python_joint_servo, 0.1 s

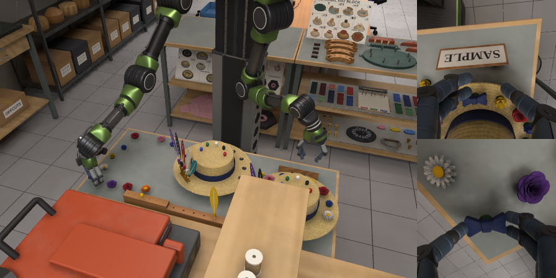R joints 0 43 32 -38 -89 -68, 667 -286 34, 0 0 -100, 28 96 0, 50, tips 0 -34 145, 12 34 146, -12 34 146. L joints 61 -23 133 -20 -75 -150, 191 488 130, 0 0 -100, -3 100 0, 40, tips 0 29 146, 12 -28 146, -12 -28 146. Torso joints 691. Base. Camera 1324 677 1086, -67 -40 -62, -51 86 -1
right.servo_j([-0.005, 0.745, 0.567, -0.665, -1.546, -1.183])
right.gripper.move(0.050)
right.move_thumb(0.000, -0.034, 0.145)
right.move_index(0.012, 0.034, 0.146)
right.move_middle(-0.012, 0.034, 0.146)
left.servo_j([1.059, -0.396, 2.317, -0.348, -1.311, -2.614])
left.gripper.move(0.040)
left.move_thumb(0.000, 0.029, 0.146)
left.move_index(0.012, -0.028, 0.146)
left.move_middle(-0.012, -0.028, 0.146)
torso.move(0.691)
base.move(0.000, 0.000, 0.000)

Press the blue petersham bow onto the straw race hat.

right.servo_j([-0.008, 0.549, 0.979, -0.608, -1.728, -1.184])
right.gripper.move(0.036)
right.move_thumb(0.000, -0.018, 0.141)
right.move_index(0.012, 0.020, 0.144)
right.move_middle(-0.012, 0.020, 0.143)
left.servo_j([1.061, -0.396, 2.316, -0.347, -1.309, -2.615])
left.gripper.move(0.039)
left.move_middle(-0.012, -0.028, 0.147)
